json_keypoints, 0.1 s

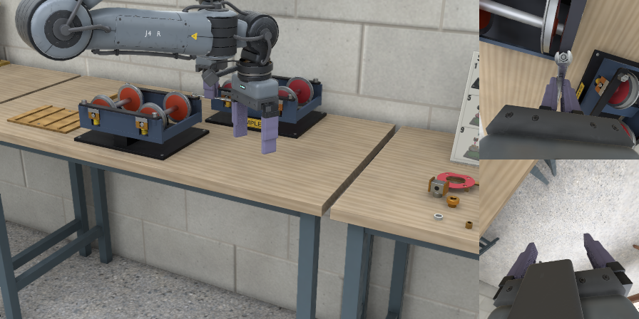R 160 -247 211, 0 0 -100, 0 -100 0, 94. L 360 301 130, 0 3 -100, 81 58 2, 13. Base. Camera -439 -1191 638, 47 79 -39, 86 -52 0
{"right": {"points": [159.5, -247.0, 330.5, 159.9, -190.0, 210.6, 159.5, -304.0, 210.5]}, "left": {"points": [359.7, 297.1, 249.8, 373.7, 310.4, 130.2, 346.8, 291.2, 129.5]}, "base": [0.0, 0.0, 0.000]}

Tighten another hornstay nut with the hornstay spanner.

{"right": {"points": [159.7, -246.6, 330.5, 160.1, -189.5, 210.6, 159.7, -303.5, 210.5]}, "left": {"points": [351.2, 292.8, 249.8, 364.1, 302.0, 130.1, 340.7, 290.7, 129.6]}}
